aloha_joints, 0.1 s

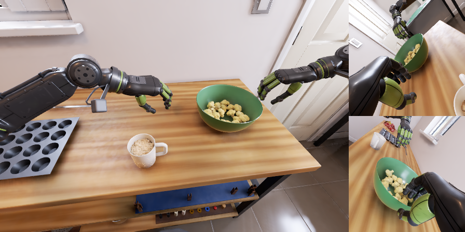R joints 86 69 -72 63 138 -91 -75, 481 -403 127, 8 33 -94, 24 91 34, 32, tips 15 23 124, 21 70 125, 4 70 125, -12 71 122, -27 73 109. L joints 85 38 -70 105 100 -52 -22, 466 -7 138, 19 -30 -93, -10 94 -32, 32, tips 15 -24 124, 21 -70 125, 4 -70 125, -12 -71 122, -27 -73 109. Torso joints 281. Base. Head -7 43. Camera 104 -12 435, 73 -9 -68, -12 -99 0
[1.483, 0.670, -1.223, 1.835, 1.752, -0.899, -0.381, 0.33, 0.015, -0.024, 0.124, 0.021, -0.070, 0.125, 0.004, -0.070, 0.125, -0.012, -0.071, 0.122, -0.027, -0.073, 0.109, 1.505, 1.206, -1.253, 1.097, 2.407, -1.583, -1.313, 0.33, 0.015, 0.023, 0.124, 0.021, 0.070, 0.125, 0.004, 0.070, 0.125, -0.012, 0.071, 0.122, -0.027, 0.073, 0.109, 0.281, 0.000, 0.000, 0.000, -0.121, 0.750]

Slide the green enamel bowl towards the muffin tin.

[1.459, 0.495, -1.208, 1.634, 1.801, -0.934, -0.580, 0.33, 0.015, -0.024, 0.124, 0.021, -0.070, 0.126, 0.004, -0.070, 0.125, -0.012, -0.071, 0.122, -0.027, -0.073, 0.109, 1.507, 1.208, -1.253, 1.105, 2.402, -1.579, -1.314, 0.33, 0.015, 0.023, 0.124, 0.021, 0.071, 0.125, 0.004, 0.070, 0.125, -0.012, 0.071, 0.122, -0.027, 0.073, 0.110, 0.281, 0.000, 0.000, 0.000, -0.121, 0.750]
